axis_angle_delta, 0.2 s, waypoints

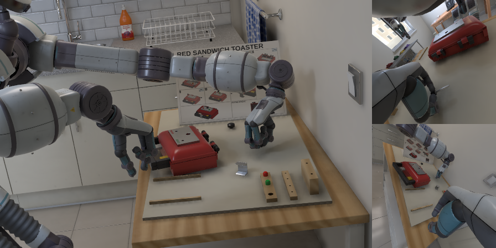R 518 -330 178, 0 0 -100, 74 67 0, 7, tips 22 39 153, 24 78 155, 8 54 93. L 873 47 29, 3 -11 -99, 72 69 -5, 0, tips 24 -42 133, 27 -71 136, 9 -55 79. Base. Camera 729 -1575 754, -5 93 -35, 99 2 -11

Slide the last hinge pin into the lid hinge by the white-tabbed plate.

right position: 0.0 0.0 0.0; gripper: 0.7; thumb: 0.0 0.0 0.0; index: 0.0 0.0 0.0; middle: 0.0 0.0 -0.1
left position: -0.4 0.3 0.6; rotation: 0.46 0.37 0.81 3.1; gripper: 0.0; thumb: 0.0 -0.4 -0.2; index: 0.1 0.4 -0.2; middle: 0.0 0.0 0.0
